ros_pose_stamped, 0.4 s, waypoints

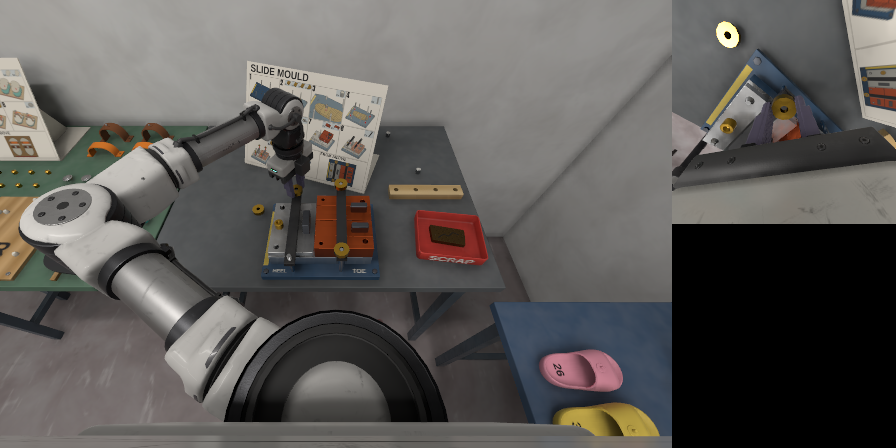R 732 107 84, 1 1 -100, 83 -56 0, 31. Base. Head 0 54. Camera 243 0 604, 58 0 -81, 0 -100 0
pose: {position: {x: 0.7324, y: 0.1070, z: 0.0837}, orientation: {x: -0.882, y: -0.471, z: -0.005, w: 0.002}}
gripper: {position: 0.0308}
base: {forward: 0.0000, left: 0.0000, turn_left: 0.000}
head: {pan: 0.001, tilt: 0.949}

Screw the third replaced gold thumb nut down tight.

pose: {position: {x: 0.7319, y: 0.1047, z: 0.0825}, orientation: {x: -1.000, y: -0.023, z: -0.002, w: 0.006}}
gripper: {position: 0.0000}
base: {forward: -0.0001, left: 0.0000, turn_left: 0.000}
head: {pan: -0.001, tilt: 0.948}
